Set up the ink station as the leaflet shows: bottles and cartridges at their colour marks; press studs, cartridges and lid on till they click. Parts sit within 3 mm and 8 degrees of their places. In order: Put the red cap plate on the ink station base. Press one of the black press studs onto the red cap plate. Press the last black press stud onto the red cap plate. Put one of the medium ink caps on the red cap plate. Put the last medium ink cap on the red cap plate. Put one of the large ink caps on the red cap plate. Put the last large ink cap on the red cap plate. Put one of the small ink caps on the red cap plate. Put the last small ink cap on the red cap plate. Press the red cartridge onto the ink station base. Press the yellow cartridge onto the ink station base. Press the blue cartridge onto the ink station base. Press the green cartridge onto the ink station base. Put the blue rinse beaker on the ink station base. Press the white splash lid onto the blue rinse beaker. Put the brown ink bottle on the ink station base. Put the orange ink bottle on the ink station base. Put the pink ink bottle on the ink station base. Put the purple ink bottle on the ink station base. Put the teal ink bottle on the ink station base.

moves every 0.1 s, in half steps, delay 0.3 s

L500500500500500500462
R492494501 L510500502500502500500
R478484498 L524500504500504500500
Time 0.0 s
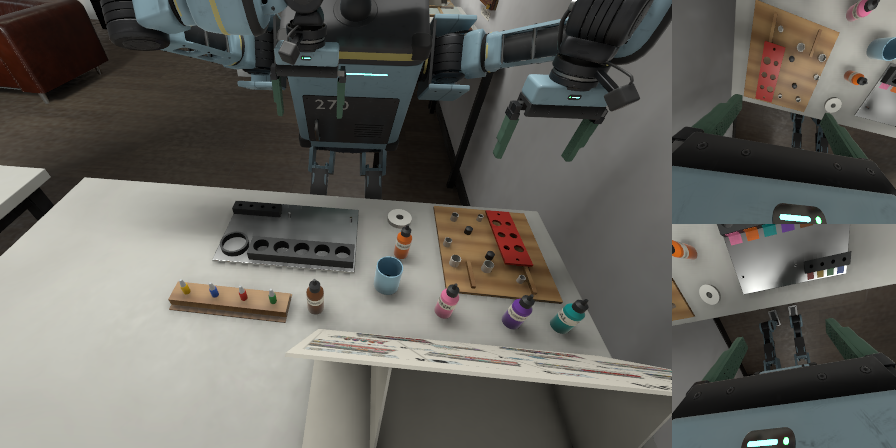C546 R488583410499600500400499505110e413542417 L589583374500600501400500504110e638547430

R454480496 L533520506500506500500
R428484495 L536552504498506500500
R410492494e425522544 L530578503498504500500
R402498493e422526551 L522588502500504500500
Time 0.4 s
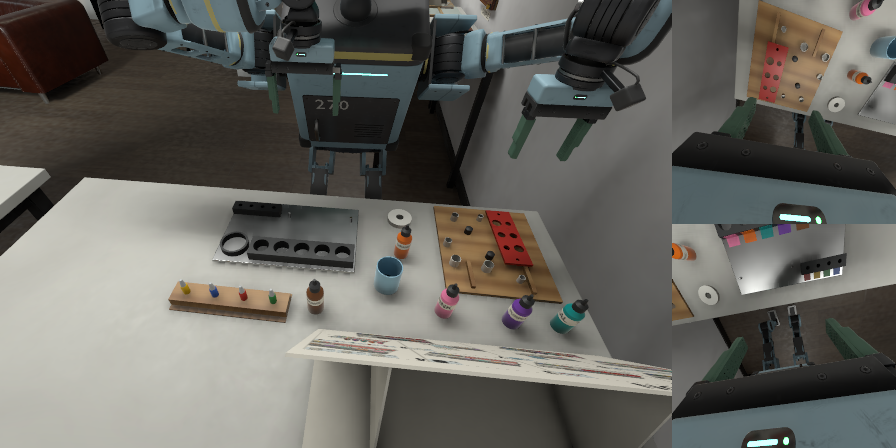C546 R483580409499600500400499505110e409542420 L593585375499600501400499507072e640549432

R398504492500500500500e425530556 L514594502
R400508493e429534559 L510596502500502500500
R401516495 L506594501
R403526495 L504588499e506522501
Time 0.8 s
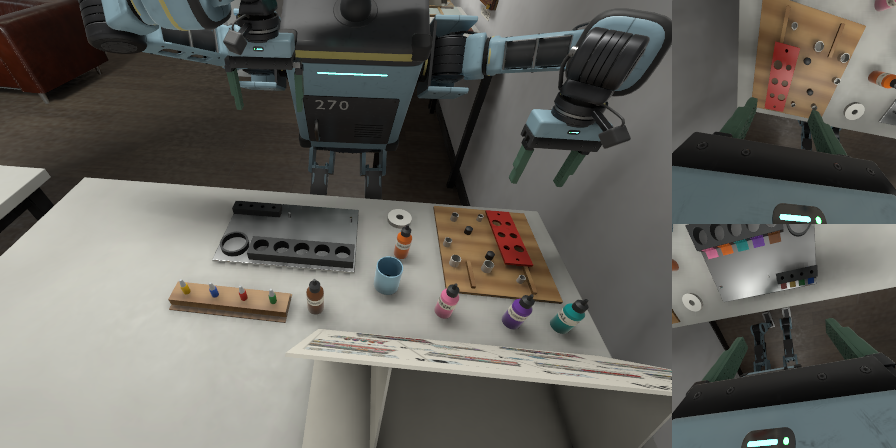C546 R459580408500600500400500505110e393548430 L599606376500600500400500510072e645557435

R412538493 L502572498
R426554493 L500554500
R450558497 L500534502
R476550500 L500512500
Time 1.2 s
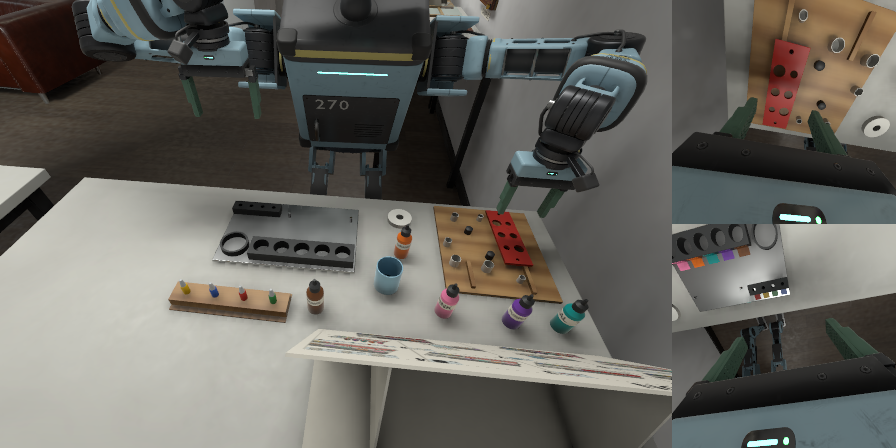C546 R440587407500600500400500505110e380557443 L599623376500600500401500510072e647563436

R492532499
R498514500
hold
hold
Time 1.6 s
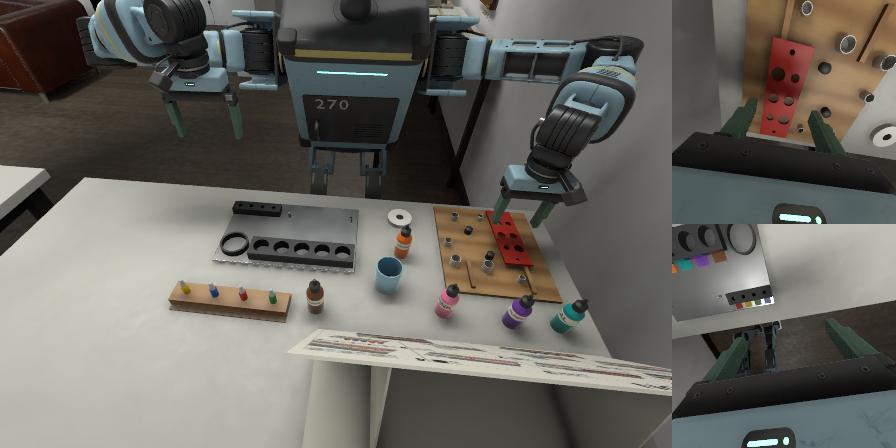C546 R435595407500600500400500505110e375564449 L599626376500600500401500510072e647564435

L502502500
L504514501496500501500
L504528503493500503500
L505538505493498503500
L503540505
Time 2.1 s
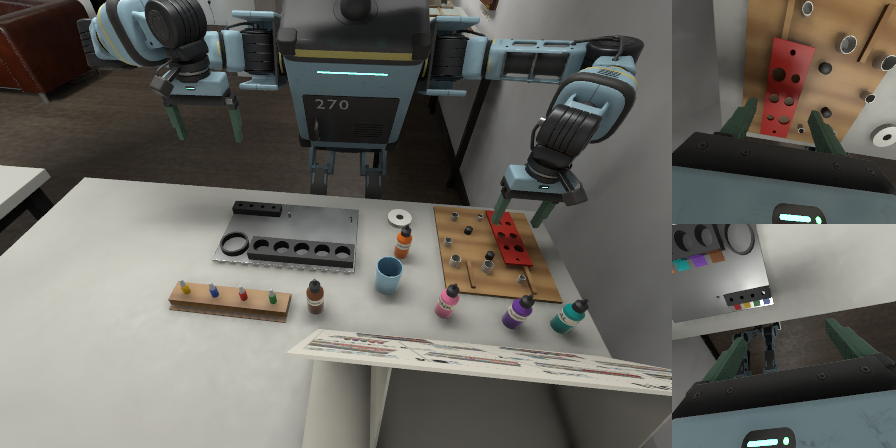C546 R435596407500600500400500505110e375564449 L600627376499600499401500510072e647565436

L502536502
L500528500
L500514500
L500504500
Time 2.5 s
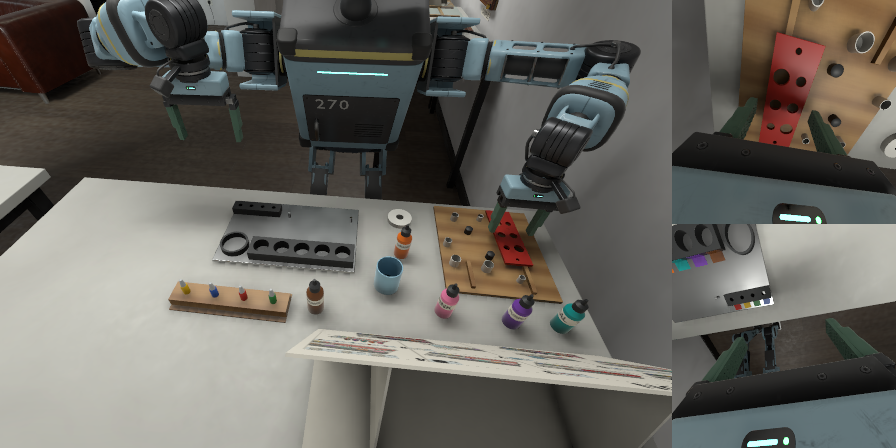C546 R435596407500600500400500505110e375564449 L600635377498600496400499509072e649568438

hold
L500500500500500500460
L500500500500500500460
L500500500500500500460
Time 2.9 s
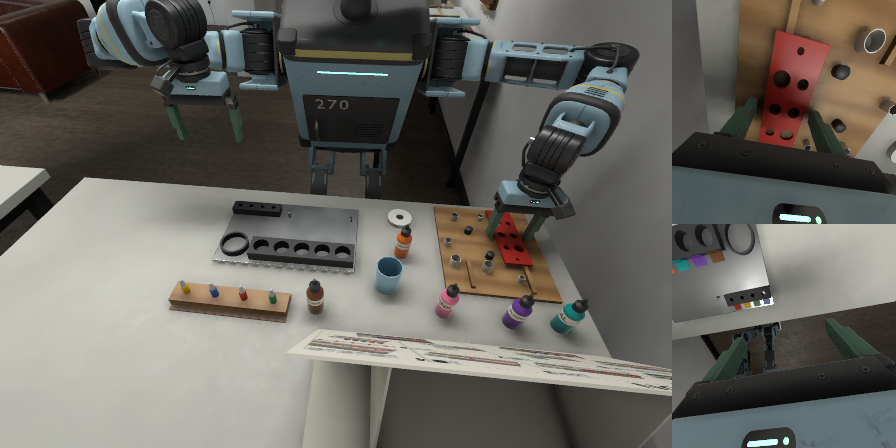C546 R435596407500600500400500505110e375564449 L600637377498600496400499509072e649569437

L500500500500500500490
L500500500500500500490
L500500500500500500490
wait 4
L495482503500496500500
L486466508500488500500
L469462513500478500500
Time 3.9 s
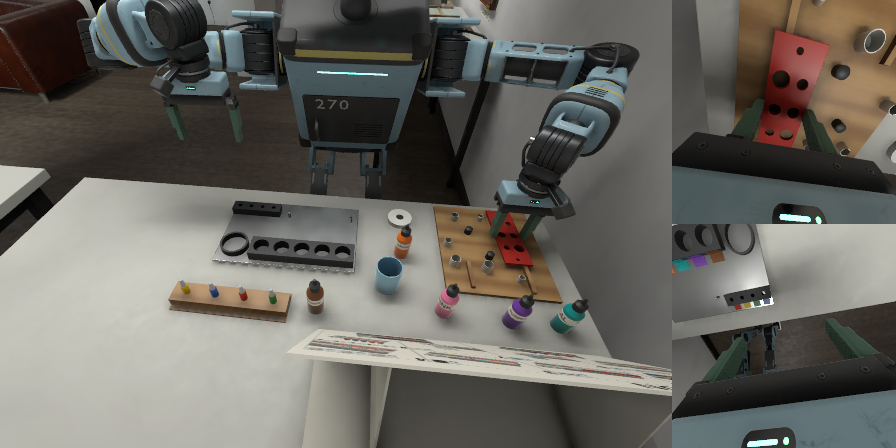C546 R435596407500600500400500505110e375564449 L600637377498600496400499509056e649569437

L456468517500468500500
L448476519500464500500e483478479
L442484518502462500500
L438486518502462500500
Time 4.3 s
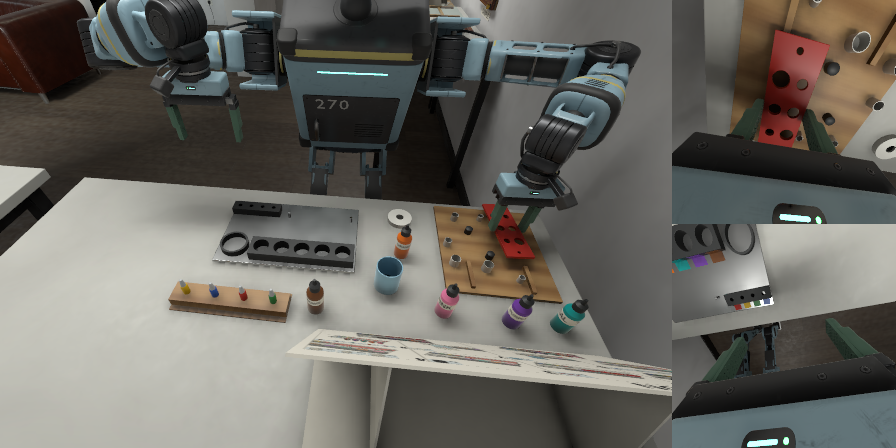C546 R435596407500600500400500505110e375564449 L595630379499600496400499494056e648566436

L434488517502462500500
L428490516502462502500
L424494515502462502500e459476456
L420494514500462500500
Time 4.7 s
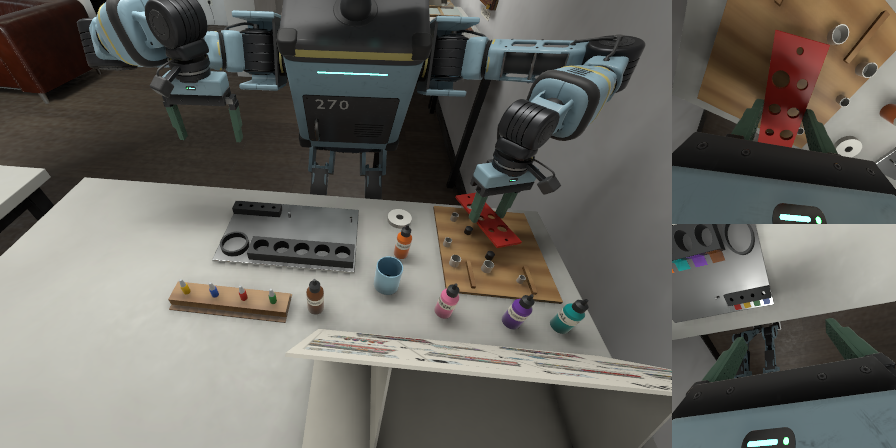C546 R435596407500600500400500505110e375564449 L582627383501600497406499466056e643562429

L416494514500462500500
L412496513502462502500
L409496510502462502500
L405498510500462502500e422476450
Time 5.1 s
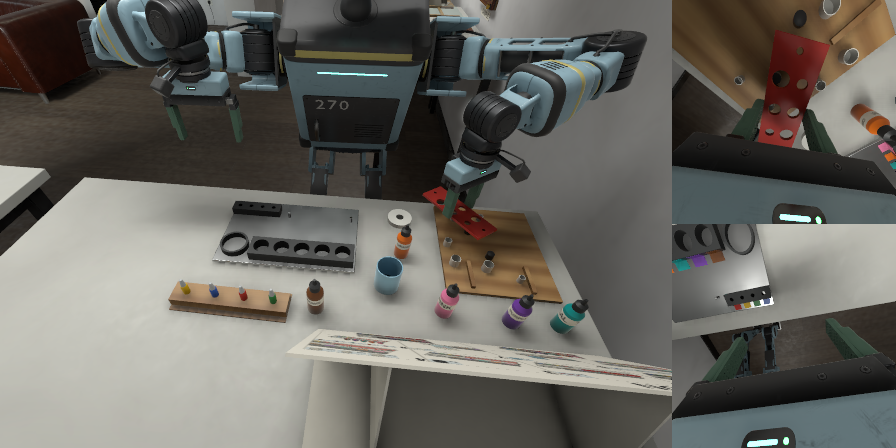C546 R435596407500600500400500505110e375564449 L565625386502600497419500441056e632557419

L399498509500464502500
L395498508502464502500
L395500508502462502500
L393502506500464502500e403492465
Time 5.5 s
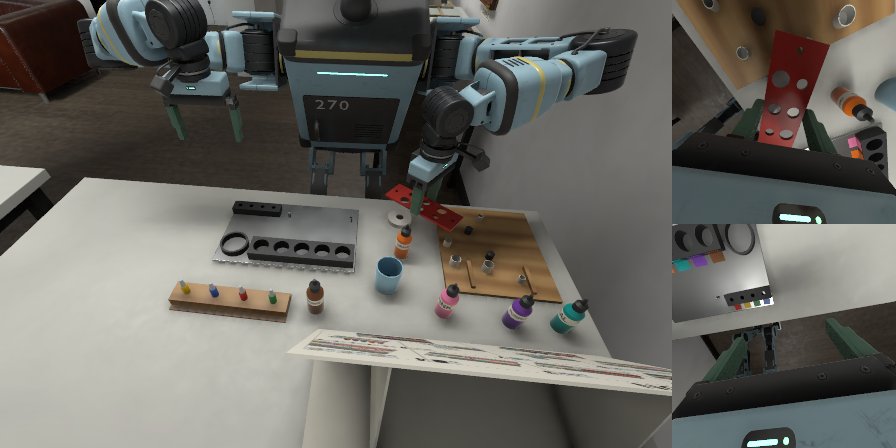C546 R435596407500600500400499505110e375564449 L544625388501600498439499421056e616553408

L391502505500466502500e397490472
L391504505500466502500e396496478
L394506504500468502500e399502484
L396510502500470502500e398506490
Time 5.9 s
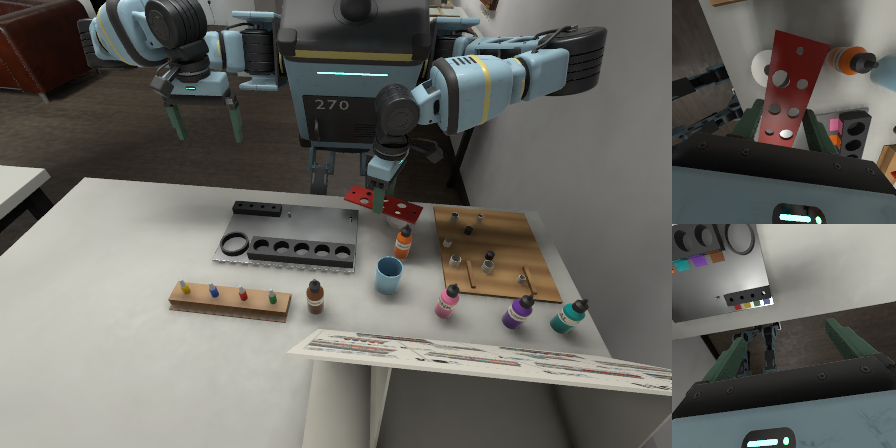C546 R435596407499600500400499505110e375564449 L524625389501600499459500409056e594552400

L404514501500472502500
L427518501500478502500
L451520500500486502500
L478514498
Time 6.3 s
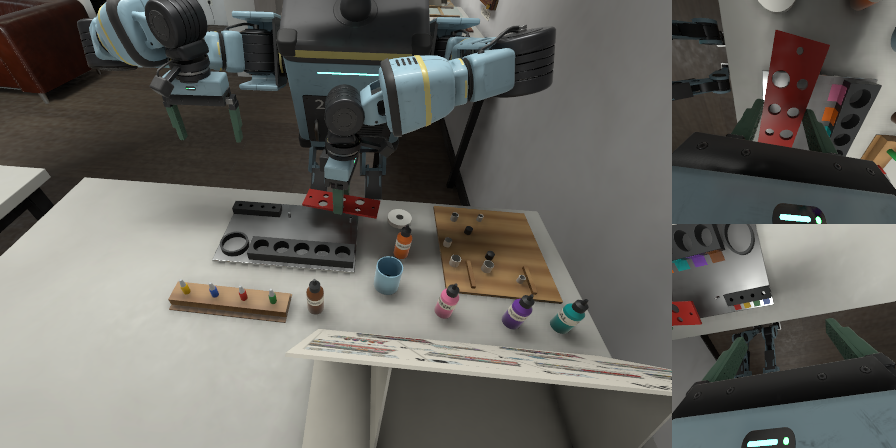C546 R435596407500600500400499505110e375564449 L501627390501600500482500402056e572553398

hold
L500500500500500500500
hold
L502500498
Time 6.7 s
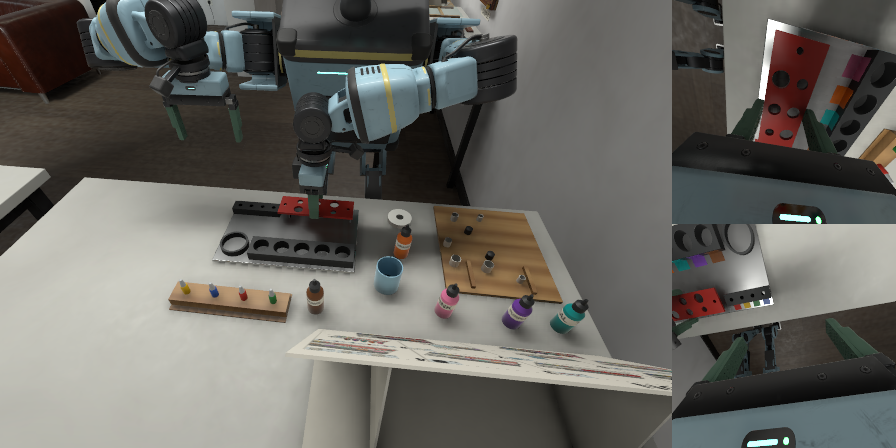C546 R435596407500600500400500505110e375564449 L492630389500600500491500400056e566555397

L509504495
L513510494
L511516496
L507518497500498500500
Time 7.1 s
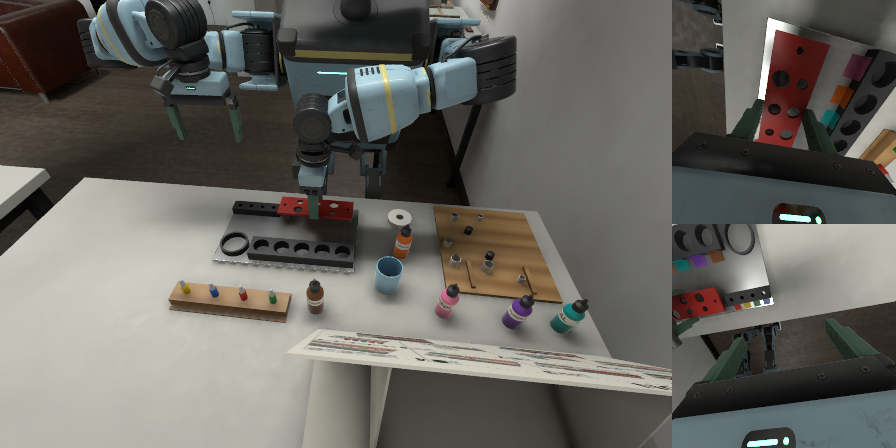C546 R435596407500600500400500505110e375564449 L493630389500600500491500400056e566556397

L502516500
L500514500
L500510500
L500504500
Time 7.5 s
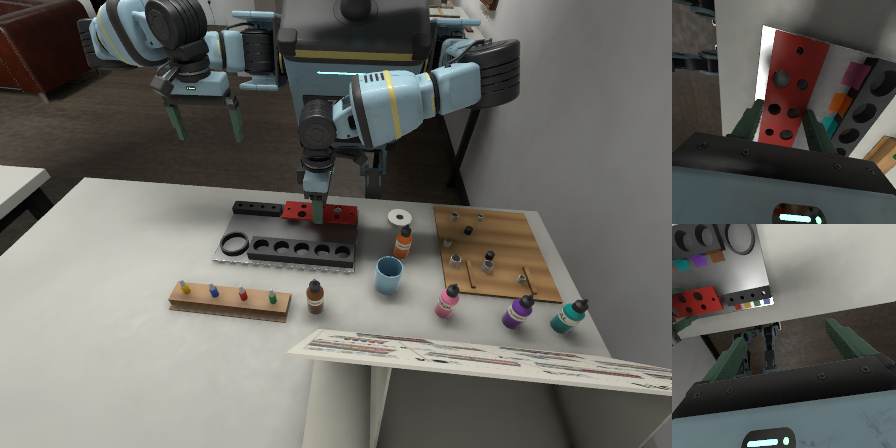C546 R435596407500600500400500505110e375564449 L495633388500600500492500400056e567557397

hold
hold
L500510500
L500520500500500500513
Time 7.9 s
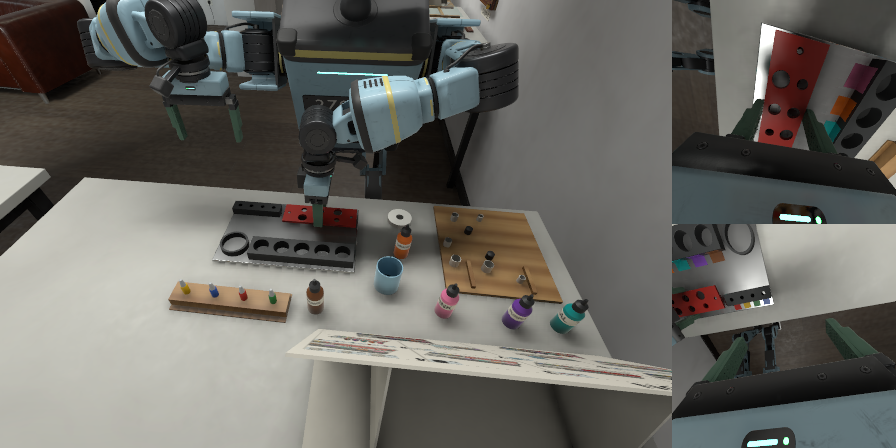C546 R435596407500600500400500505110e375564449 L495635389500600500492500400056e567558397

L500516500
hold
hold
hold
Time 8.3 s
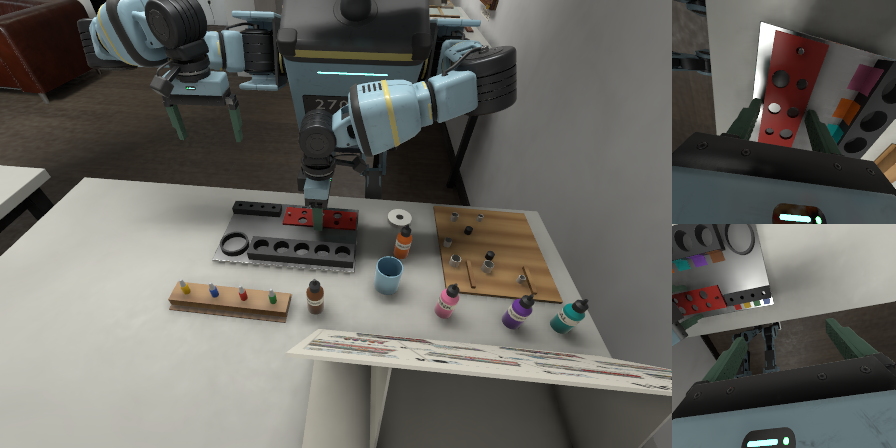C546 R435596407500600500400500505110e375564449 L495638389500600500492500400069e567560396

hold
L500482500
L500460500
L500434500
L500416500e510454512
L500406500e507448516
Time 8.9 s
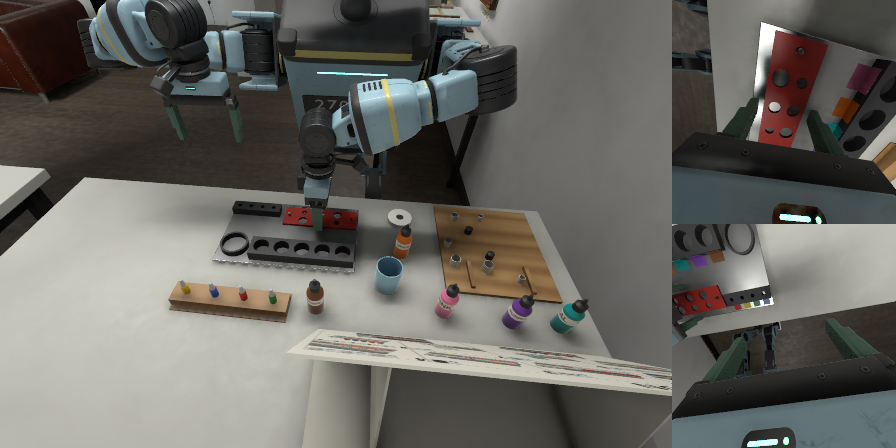C546 R435596407500600500400500505110e375564449 L495634389500600500492500400069e567558397

L500408500e505454515
L500426500e504464513
L500448500
L500474500
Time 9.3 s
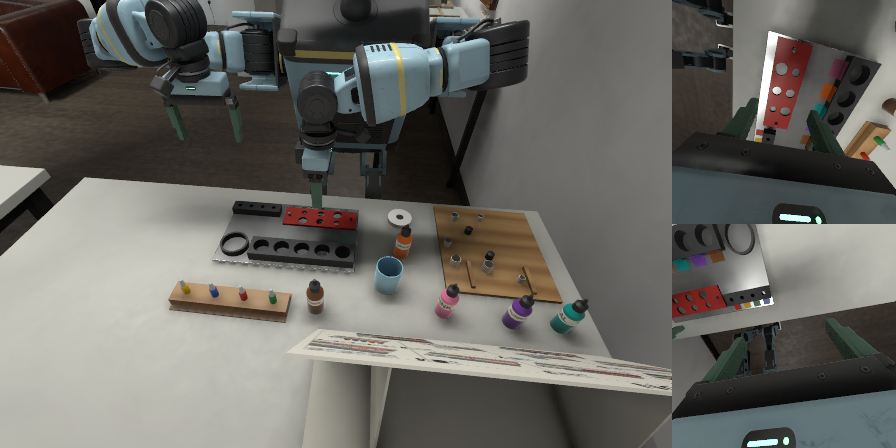C546 R435596407500600500400500505110e375564449 L495613389500600500492500400069e569548400

hold
hold
hold
B501498500
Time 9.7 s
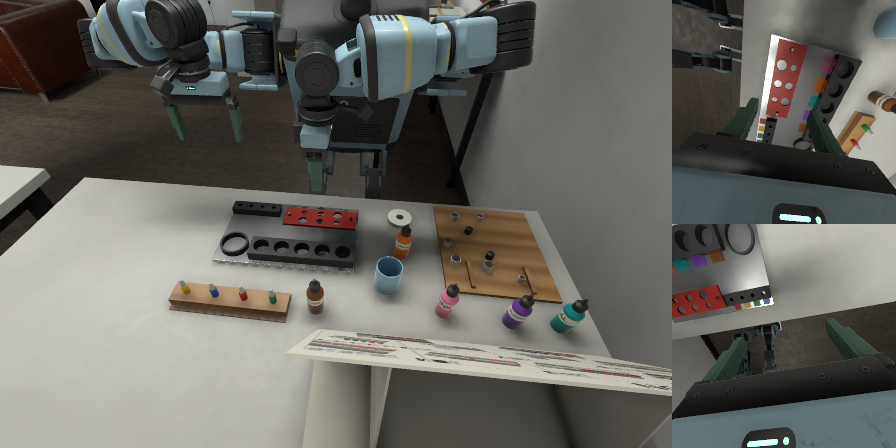C546 R435596407500600500400500505110e375564449 L495608388500600500492500400069e569544401

B502494499
B504487498
B507480496
B509475495
B510470494
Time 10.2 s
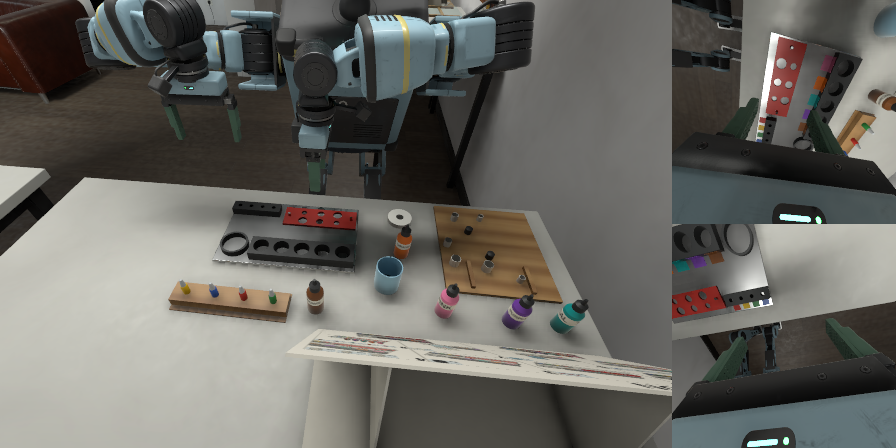C546 R432596406499600500400499506110e372564449 L492608388500600500491500400069e567544400

B511467494
B512466494
B512466494
B511467494
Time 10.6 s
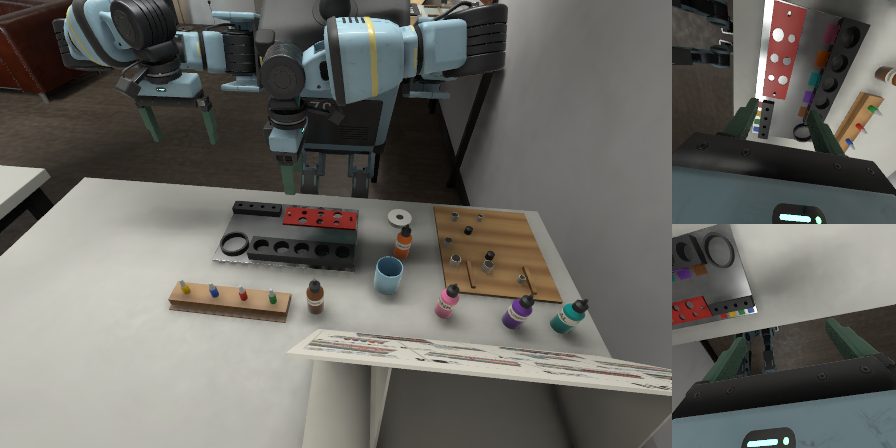C546 R418596404499600500400499507110e359564447 L478608385500600500490500401069e552544396

B510469494
B509473495
B507479496
B505485497
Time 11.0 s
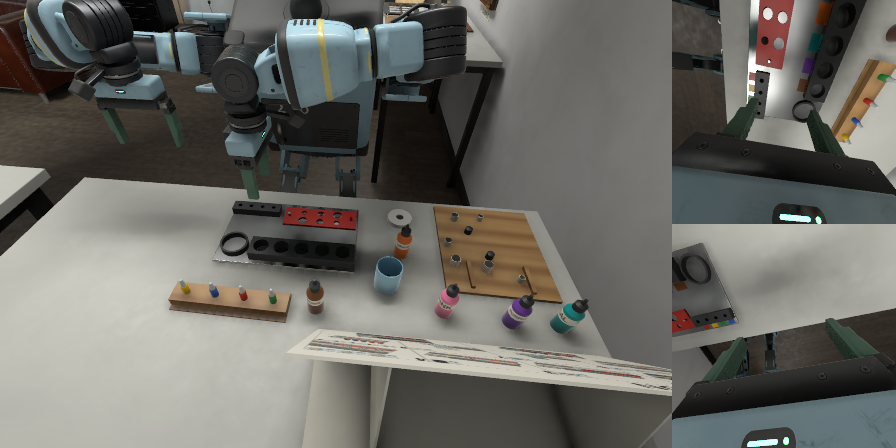C546 R400596402500600500400500509110e344564446 L459608381500600500488500401069e536544391

B503492499
hold
hold
hold
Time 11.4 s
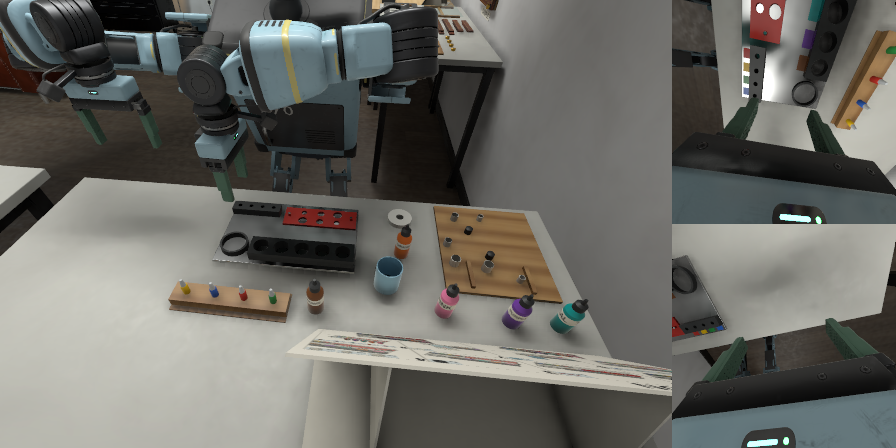C546 R393596401500600500400500510110e336564446 L452608380500600500487500401069e528544389

hold
hold
hold
hold
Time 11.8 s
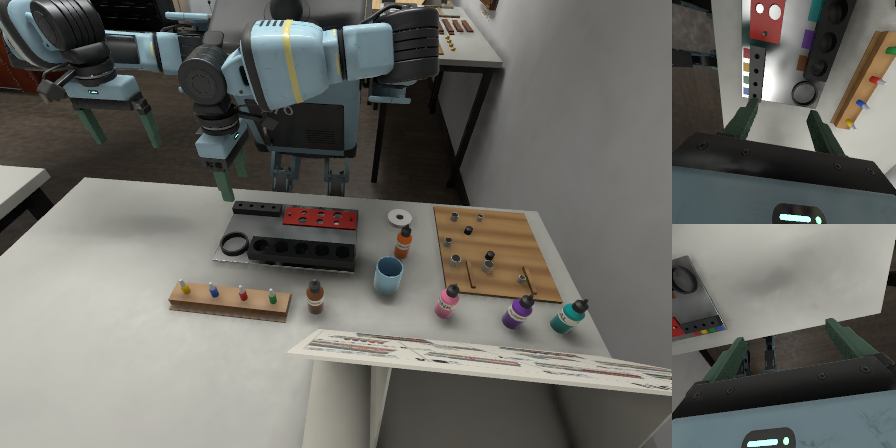C546 R394596401500600500400500510110e336564446 L453608380500600500487500401069e528544389

L516490498500504500463
L535480494500510500500
L562478490500516500500
L584484489500522500500
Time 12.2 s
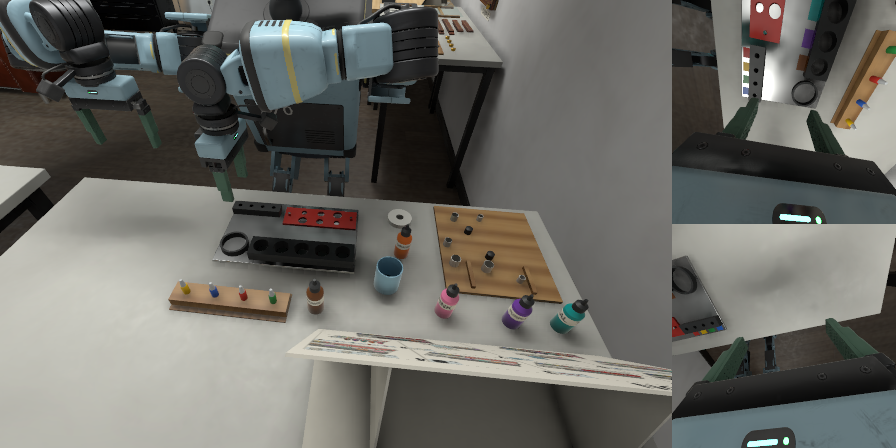C546 R394596401500600500400500510110e336564446 L454607380500600500486500401068e529544389

L599490487500526500500
L603494485500528500500e599502511
L605496483500530498500
L605496485500530498500
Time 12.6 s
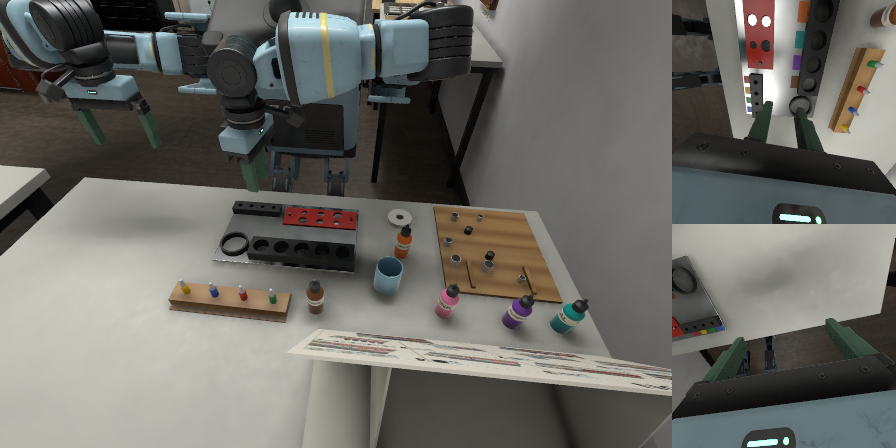C546 R394596401500600500400500510110e336564446 L470603377500600499471499404032e546544389

L605498485500528498500
L605498485500528498500
L605500485500528498500e588520536
L605502485502528500500e585520541
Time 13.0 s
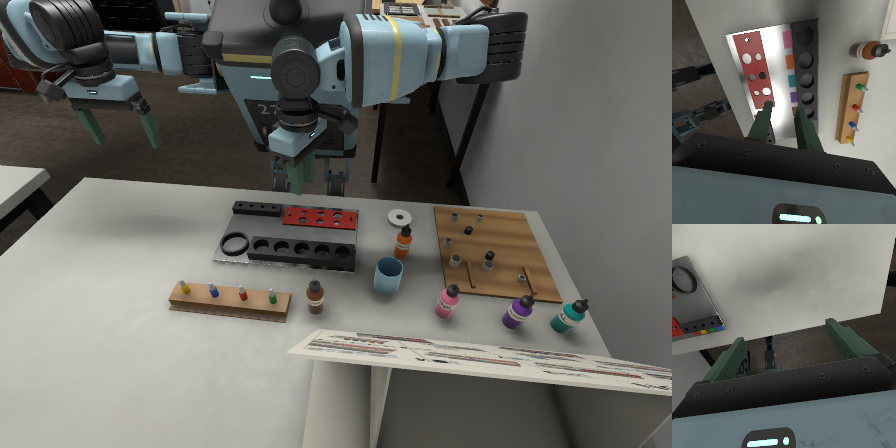C546 R394596401500600500400500510110e336564446 L493603374500600499451499413032e567547393

L605502485500528500500e579522545
L605504485500528498500e573526546
L605506485500528498500e567530547
L603506483500530498500e564528551
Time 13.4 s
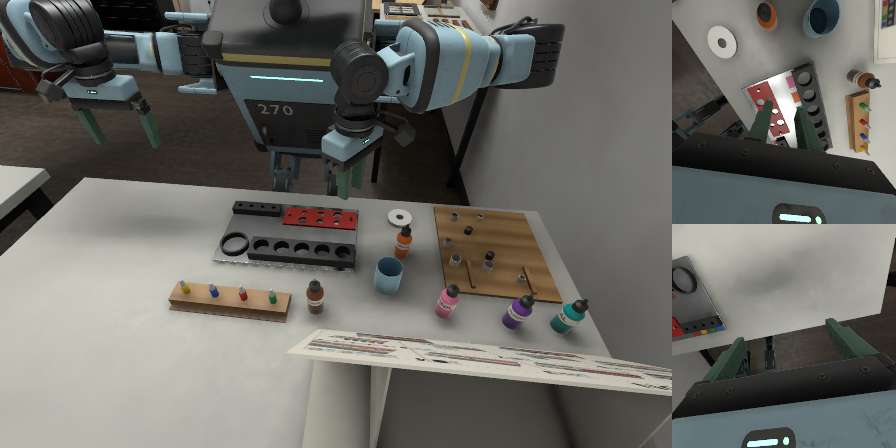C546 R394596401500600500400500510110e336564446 L518603371499600499432499427032e586551401

L603508483500530498500e558526552
L605512485500528498500e550524551
L605514485500528500500
L603514485500528500500
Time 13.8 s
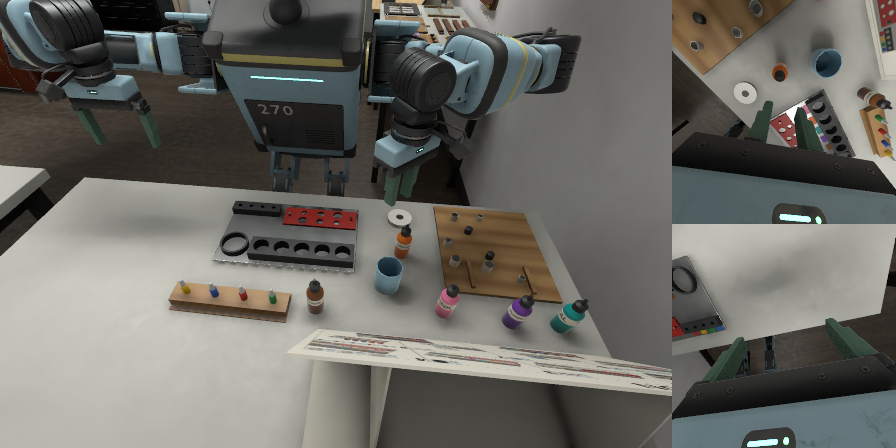C546 R394596401500600500400500510110e336564446 L541605368500600500417500444032e600557412

L603520485500528498500
L601524485500528498500
L599532487500528498500
L595540486500526498500
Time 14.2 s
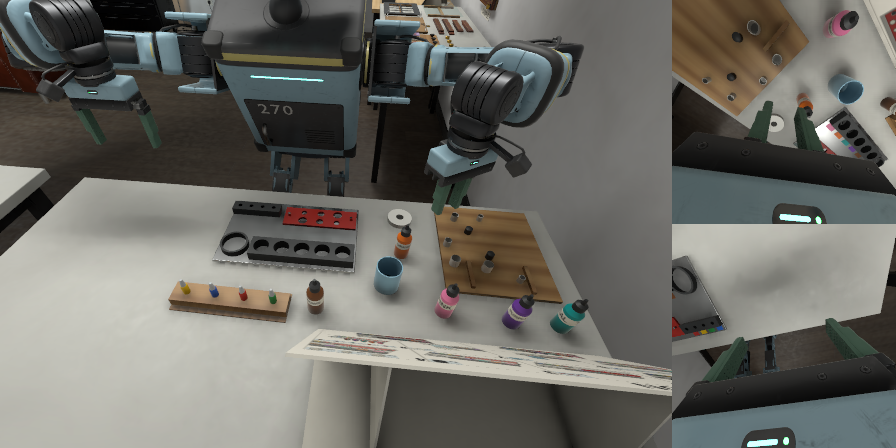C546 R394596401500600500400500510110e336564446 L563609365500600500408500462032e609564423

L584552489500522500500
L568562491498520500500
L543558493498512498500
L521546497500506498500
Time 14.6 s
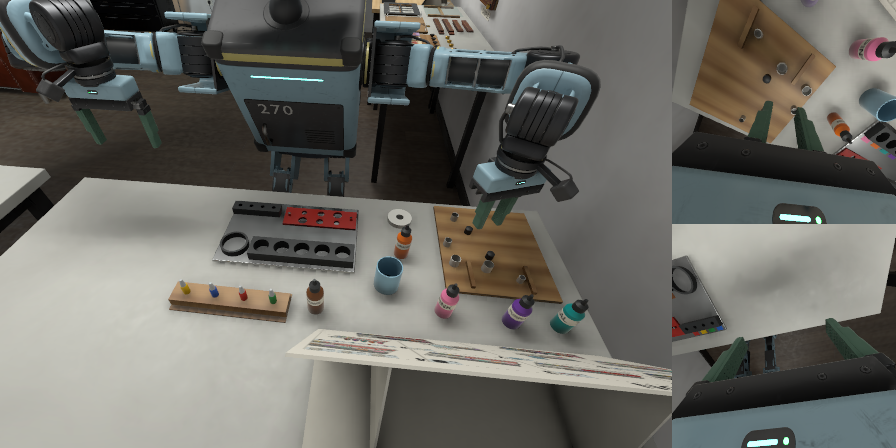C546 R394596401500600500400500510110e336564446 L580617362499600501403500477032e614569430

L506526499
hold
hold
hold
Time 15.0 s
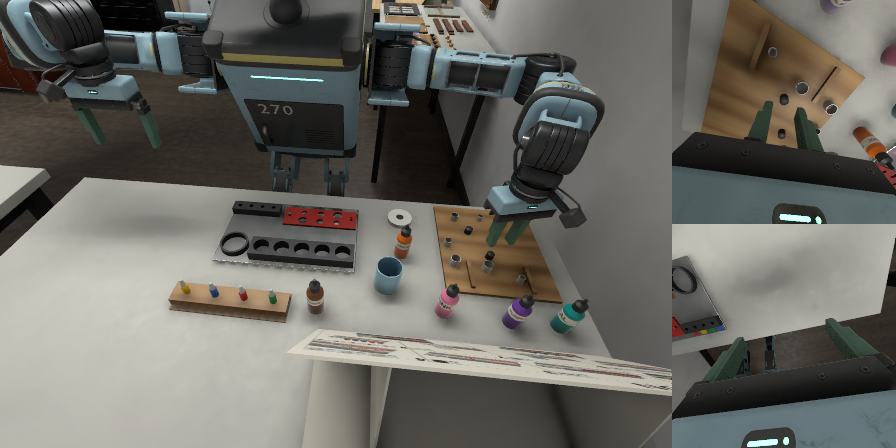C546 R394596401500600500400500510110e336564446 L586627362500600501401500484032e615572432

L498514502
L498528504e502500502
L498538504e504500501
L498538502
L498534502
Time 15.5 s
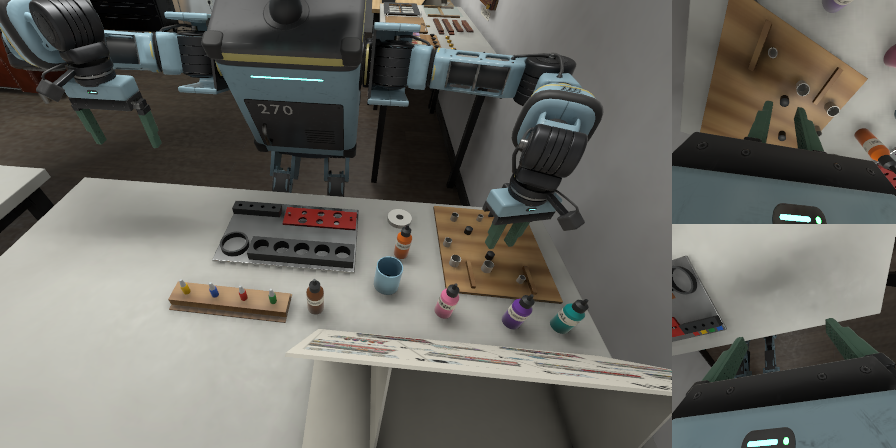C546 R394596401500600500400500510110e336564446 L586629362500600500401500484032e615573432

L498524500
L500516500
hold
hold
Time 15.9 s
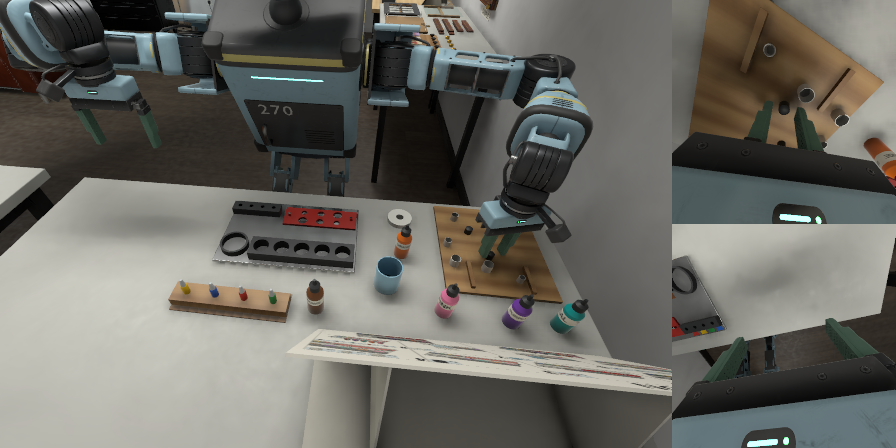C546 R394596401500600500400500510110e336564446 L586636362500600500401500483032e615574432

L500500500500500500469
hold
hold
hold
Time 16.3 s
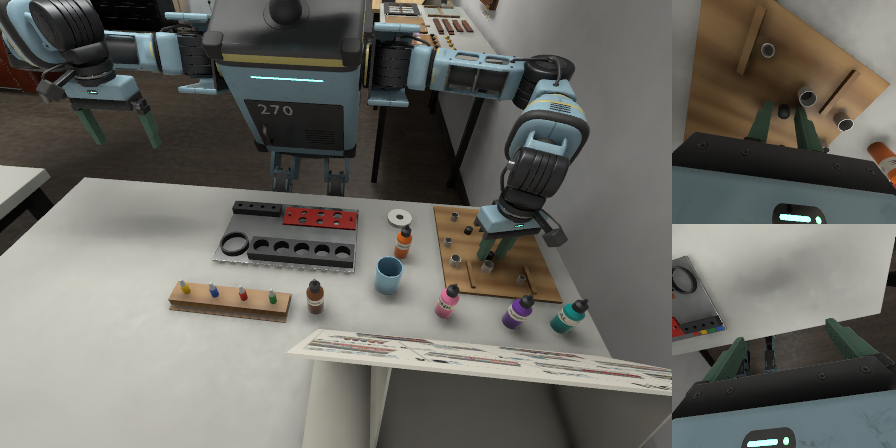C546 R394596401500600500400500510110e336564446 L586638362500600500401500484031e615574432

hold
hold
L494482503
L485464508498496500500
L459458519498490500500
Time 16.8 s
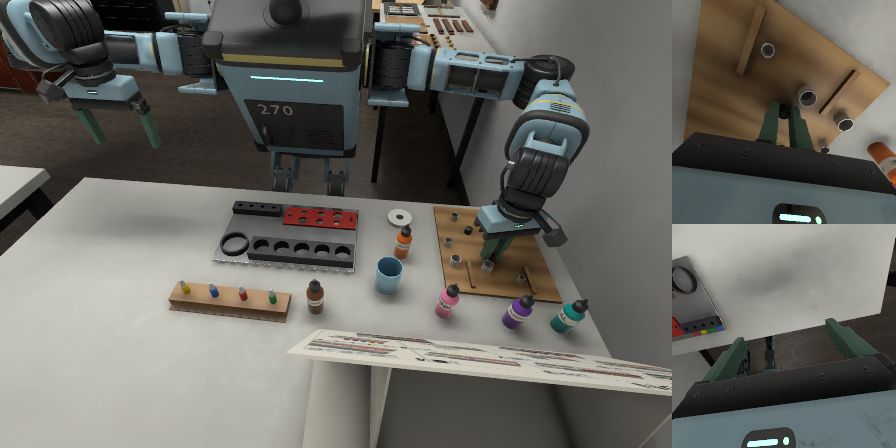C546 R394596401500600500400500510110e336564446 L586638362500600500401500484015e615574432

L434462530500486500500
L415470535502482500500
L409478537502480502500
L405484536500480502500e484486472
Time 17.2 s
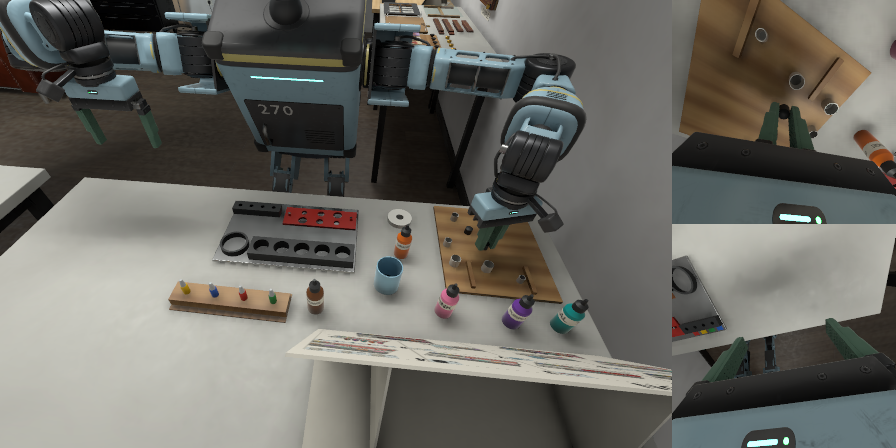C546 R394596401500600500400500510110e336564446 L577630366501600499403500477015e615572433

L403488536500480502500e480482467
L401492534500480502500e475482456
L401496534502480500500e470480450
L401494530502478500500
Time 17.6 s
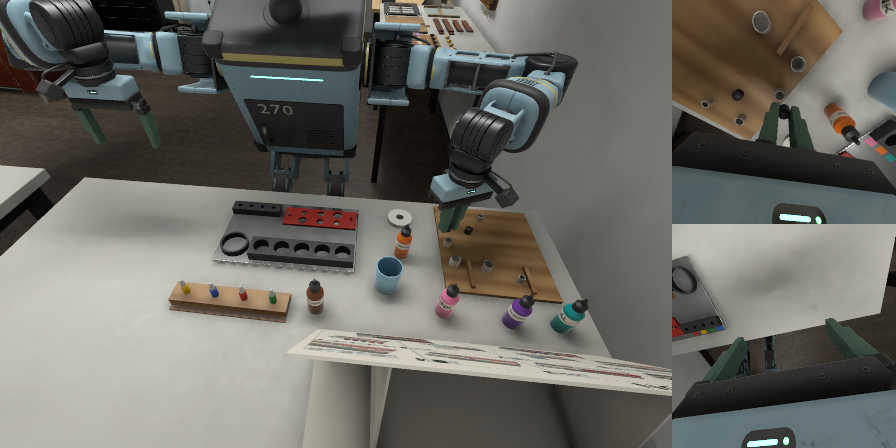C546 R394596401500600500400499510110e336564446 L554626375500600499408500461015e612569427

L401498530500478502500
L400500527500480502500
L398498525500480502500e438478433
L398498523502478502500e430476434
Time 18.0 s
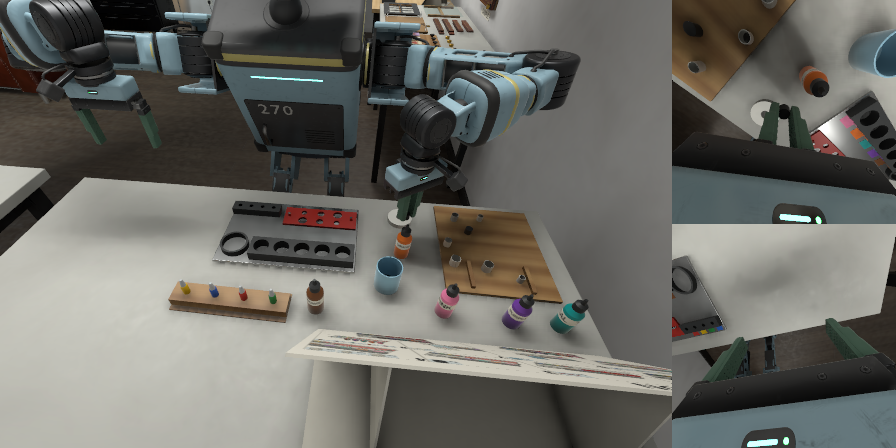C546 R394596401500600500400500510110e336564446 L536625380500600500414500449015e604566415

L398500523500478502500e422482435
L398502521500480500500e413486436
L397502519500480502500e406482444
L397506517502478502500
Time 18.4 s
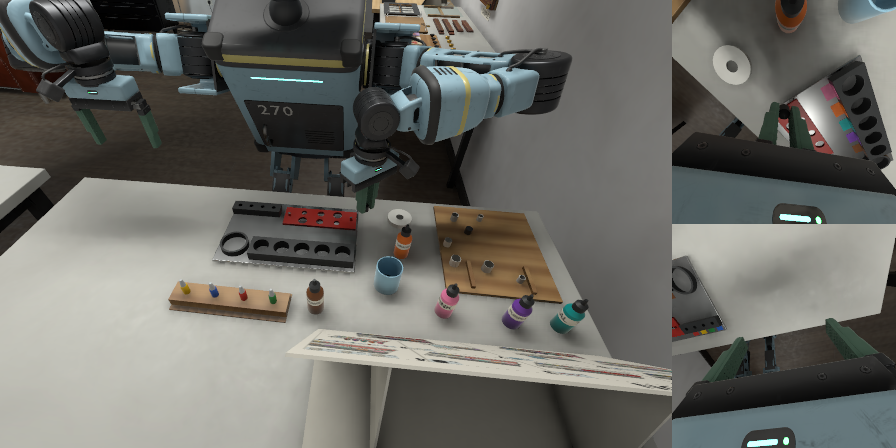C546 R394596401500600500400500510110e336564445 L514625385500600500423500436015e589561400

L397506515500478502500
L401508513500480500500
L410514513500482500500
L431518507500486502500
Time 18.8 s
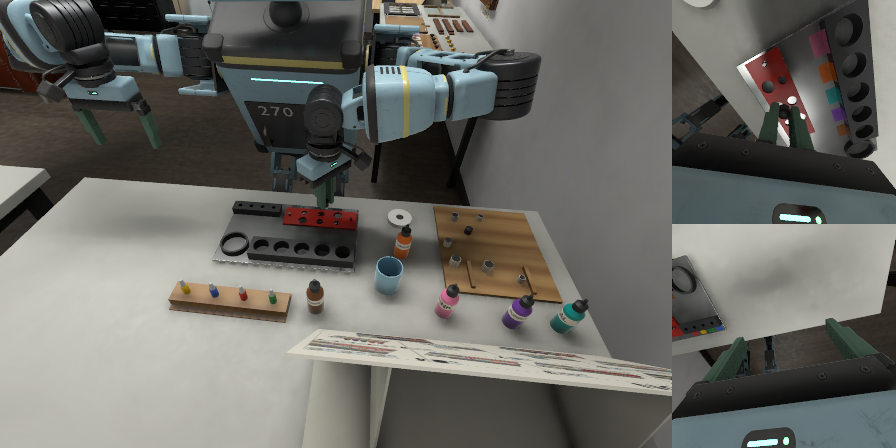C546 R394596401500600500400500510110e336565445 L492625389500600500434500425015e567559389

L453520504500492502500
L478512501
hold
hold
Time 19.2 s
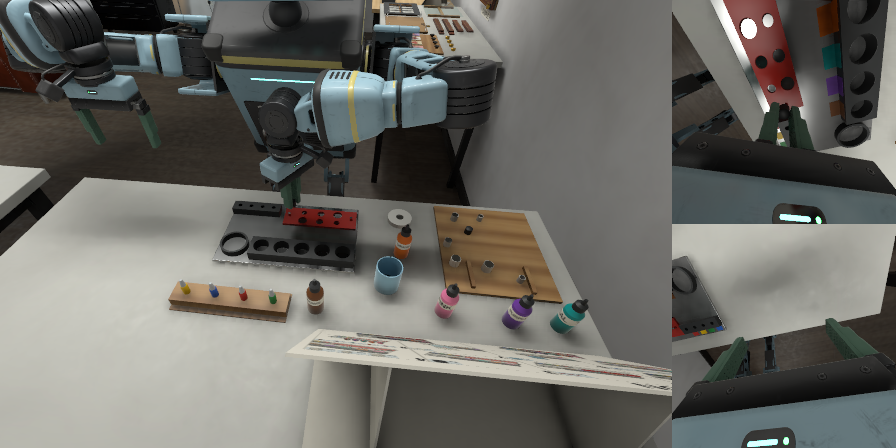C546 R394596401500600500400500510110e336565445 L477629391500600500442500418015e551560384

hold
L502512498
L502520498
L502520498e500502498
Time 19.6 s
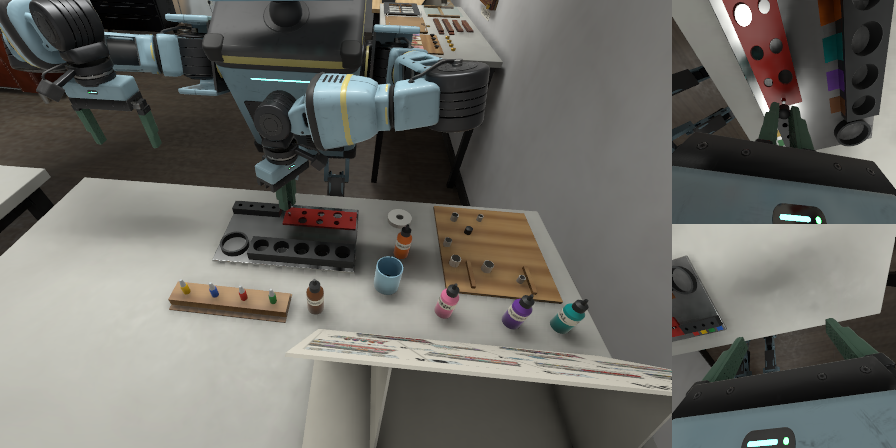C546 R394596401500600500400500510110e336565445 L476629391500600500442500418015e551561384

L502516500
L500514500
L500514500
hold
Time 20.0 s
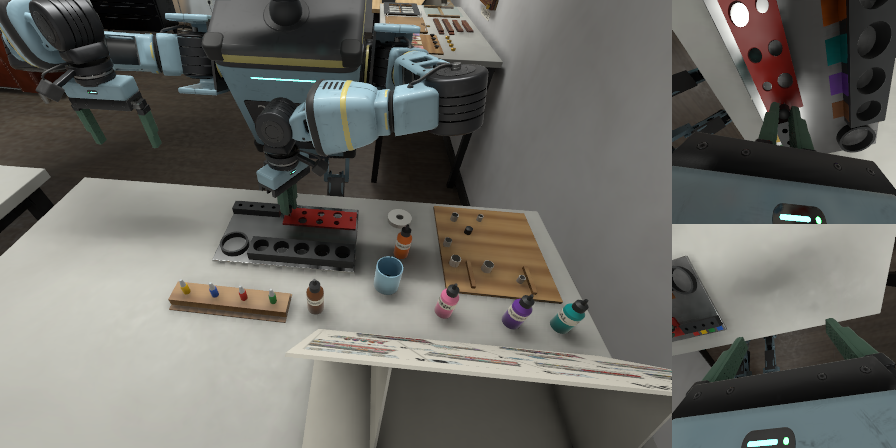C546 R394596401500600500400500510110e336564446 L476633390500600500442500418015e551562384

hold
L500500500
hold
hold
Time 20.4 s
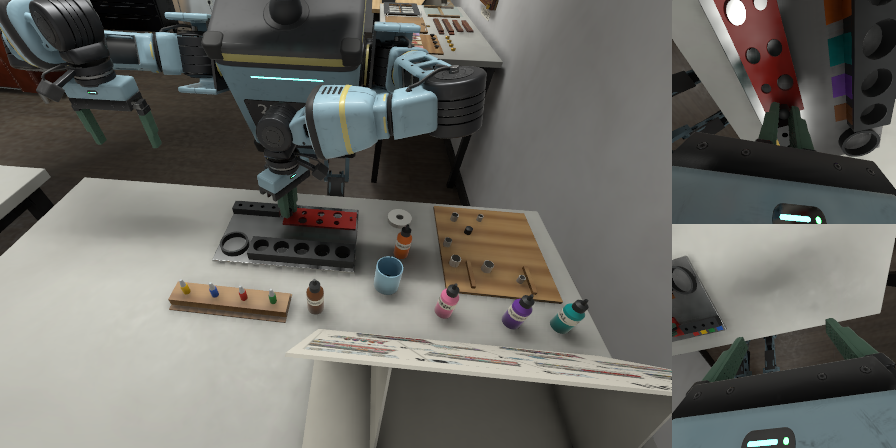C546 R394596401500600500400500510110e336564446 L476635390500600500442500418015e550563383

L500504500
L500508500
L500512500
L500514500
L500518500
L500520500
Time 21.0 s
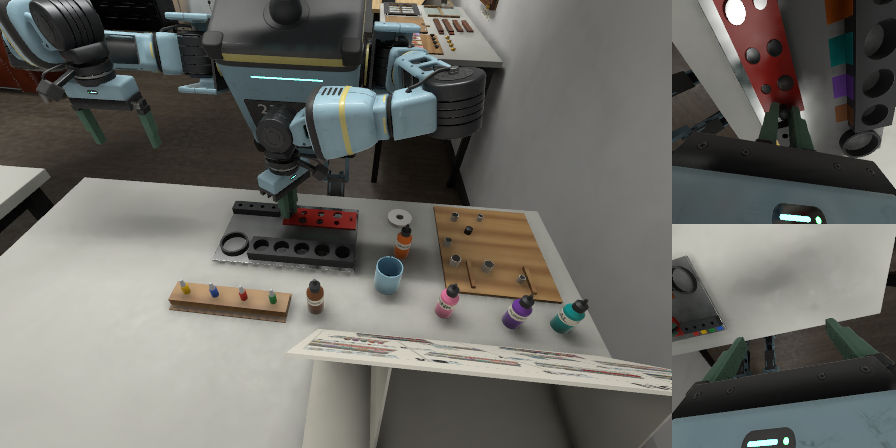C546 R394596401500600500400500510110e336564446 L476636391500600500442500418015e550563383

L500520500
hold
hold
L500514500
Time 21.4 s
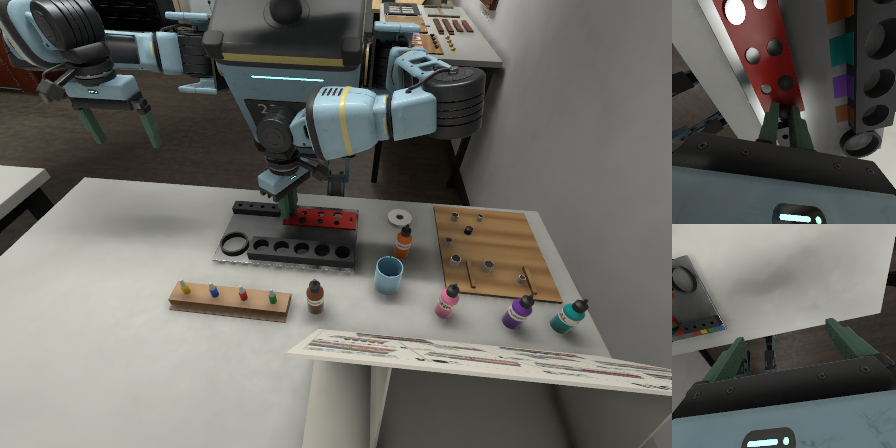C546 R394596401500600500400500510110e336564446 L476636391500600499442500418015e550564383

L500508500
L500502500
L500498500
L500496500
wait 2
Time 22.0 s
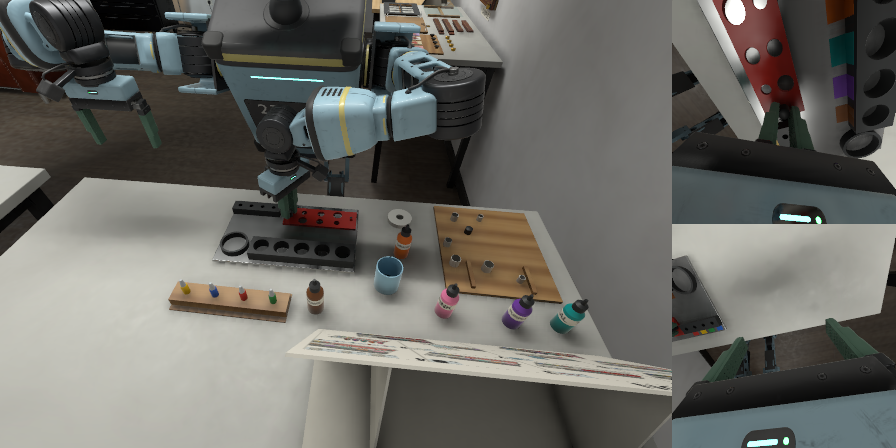C546 R394596401500600500400500510110e336564446 L476636391500600500442500419015e550564383

L500496500500498500510
L500496500500498500507
L500498500500500500500
hold
hold
